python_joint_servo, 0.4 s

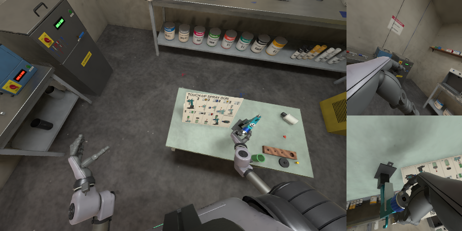R joints -45 27 99 -62 -38 -27, 237 -527 198, 44 -90 -2, 49 26 -83, 34, tips 15 13 124, 23 80 126, 5 44 75, -11 40 66, -27 38 59. L joints -40 23 139 -36 -25 121, 383 286 451, 78 -52 -36, -61 -77 -22, 96, tips 15 12 123, 26 -105 124, 5 -106 125, -16 -106 122, -40 -102 103. Torso joints 711. Base. Head -18 69. Camera 213 -17 958, 34 -11 -93, -31 -95 0
right.servo_j([-0.790, 0.474, 1.724, -1.079, -0.666, -0.474])
right.gripper.move(0.034)
right.move_thumb(0.015, 0.013, 0.124)
right.move_index(0.023, 0.080, 0.126)
right.move_middle(0.005, 0.044, 0.075)
right.move_ring(-0.011, 0.040, 0.066)
right.move_little(-0.027, 0.038, 0.059)
left.servo_j([-0.694, 0.406, 2.419, -0.623, -0.436, 2.110])
left.gripper.move(0.096)
left.move_thumb(0.015, 0.012, 0.123)
left.move_index(0.026, -0.105, 0.124)
left.move_middle(0.005, -0.106, 0.125)
left.move_ring(-0.016, -0.106, 0.122)
left.move_little(-0.040, -0.102, 0.103)
torso.move(0.711)
base.move(0.000, 0.000, 0.000)
head.move(-0.313, 1.201)

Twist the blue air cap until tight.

right.servo_j([-0.602, 0.288, 1.769, -0.752, -1.058, -1.492])
right.move_thumb(0.014, 0.012, 0.124)
left.servo_j([-0.694, 0.409, 2.418, -0.623, -0.437, 2.113])
head.move(-0.311, 1.200)
